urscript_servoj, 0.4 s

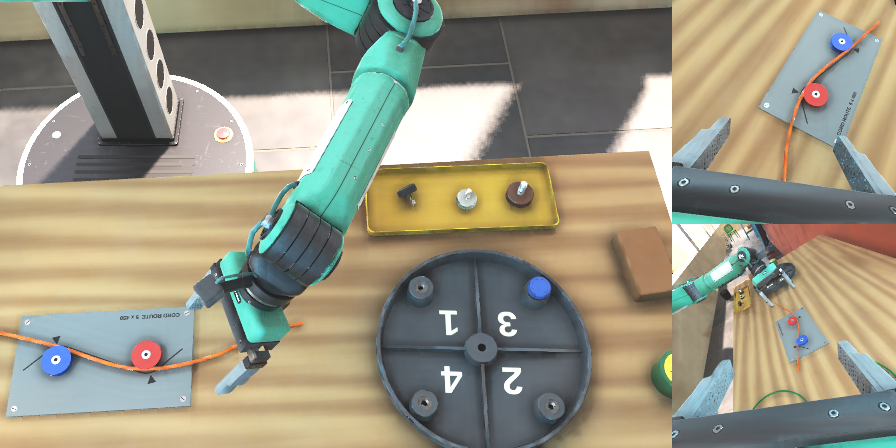R joints 58 30 -23 84 -74 88 -30, 666 -151 276, 1 92 -39, 96 -12 -27, 110. L joints 56 59 -52 88 -80 68 -49, 665 346 79, 27 -58 -77, -92 -39 -3, 110. Torso joints 554. Camera 966 515 942, -48 -1 -88, -1 100 -1
servoj([1.0047, 0.5174, -0.4079, 1.4682, -1.2923, 1.5335, -0.5223]) # right
rq_move(0) # right
servoj([0.9734, 1.0342, -0.9006, 1.5394, -1.3885, 1.1949, -0.8578]) # left
rq_move(0) # left
set_torso([0.554])

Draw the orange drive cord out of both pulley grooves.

servoj([1.0060, 0.5174, -0.4077, 1.4683, -1.2915, 1.5341, -0.5212]) # right
servoj([0.9912, 1.0033, -0.9839, 1.4707, -1.3341, 1.1846, -0.9613]) # left
